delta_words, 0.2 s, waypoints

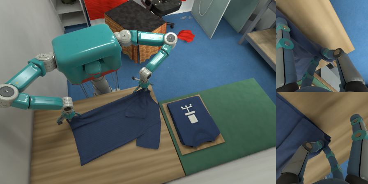R -490 1056 395, -28 96 -8, -43 -5 90, 0, tips 0 -3 123, 75 0 122, 0 10 123, -76 0 121. L 45 1071 656, -3 100 5, -42 -6 91, 0, tips 0 6 122, 85 0 118, 0 -8 123, -85 0 118. Base. Camera 1132, 0 86 50, 100 0 0

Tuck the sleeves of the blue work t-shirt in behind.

R left 3 down 6 away 6 tipnear 1 tipright 1t500530471i500500500m500458457r501500500 L left 2 down 6 away 6 tipnear 1 close 1t500470473i500500500m500540457r500500500 B500500500
